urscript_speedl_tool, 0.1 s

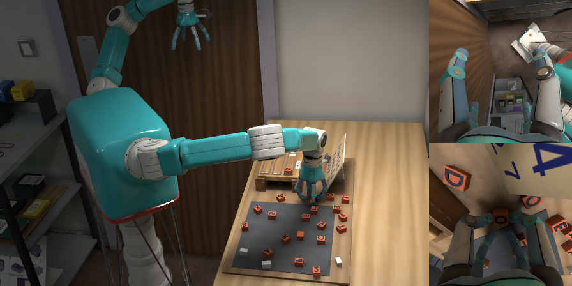R 206 1062 1432, -6 100 -6, 2 -6 -100, 33, tips 0 -24 124, 25 0 124, 0 22 123, -22 0 123. L -165 674 1962, 0 100 0, 44 0 -90, 126, tips 0 73 123, 73 0 123, 0 -73 123, -73 0 123. Base. Camera 1092, -5 50 87, 99 11 0

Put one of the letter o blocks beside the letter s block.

speedl(in_tool([0.001, -0.003, -0.027, -0.04, -0.01, 0.00]), a=5) # right
rq_move(217) # right
set_thumb([0.000, 0.034, -0.015]) # right
set_index([-0.045, 0.000, -0.021]) # right
set_middle([0.000, -0.044, -0.021]) # right
set_ring([0.049, 0.000, -0.021]) # right
speedl(in_tool([0.000, 0.000, 0.000, 0.00, 0.00, 0.00]), a=5) # left
rq_move(0) # left
set_thumb([0.000, 0.000, 0.000]) # left
set_index([0.000, 0.000, 0.000]) # left
set_middle([0.000, 0.000, 0.000]) # left
set_ring([0.000, 0.000, 0.000]) # left
set_base([0.000, 0.000, 0.00])
